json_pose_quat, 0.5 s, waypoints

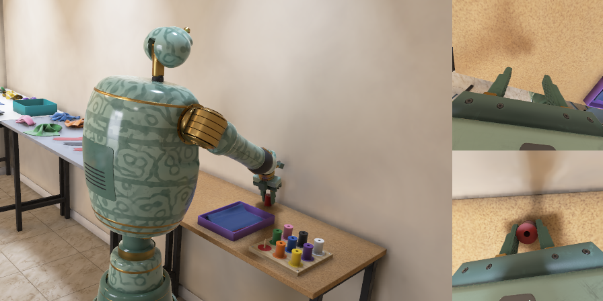R 630 -47 13, 32 6 -94, 18 -98 0, 32. L 396 332 156, 1 -1 -100, 10 -100 1, 60. Base. Camera -836 -1204 754, 69 67 -28, 71 -70 8
{"right": {"position": [0.630, -0.047, 0.013], "rotation": [0.015, -0.982, -0.089, -0.166], "gripper": 0.032}, "left": {"position": [0.396, 0.332, 0.156], "rotation": [0.005, 0.999, 0.048, 0.002], "gripper": 0.060}, "base": [0.000, 0.000, 0.000]}

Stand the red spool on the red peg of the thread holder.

{"right": {"position": [0.618, -0.058, 0.076], "rotation": [0.014, -0.982, -0.084, -0.167], "gripper": 0.027}, "left": {"position": [0.395, 0.332, 0.156]}}
